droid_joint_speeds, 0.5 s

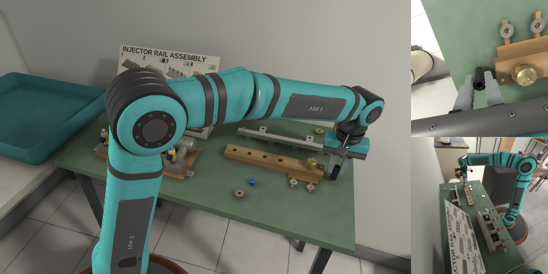R joints 16 11 98 0 71 -45, 728 -188 51, -1 0 -100, -49 87 1, 19. Camera 50 -420 671, 48 62 -62, 78 -63 -3

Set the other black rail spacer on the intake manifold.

[-0.10, -0.18, -0.01, 0.00, 0.20, 0.10, 1.00]
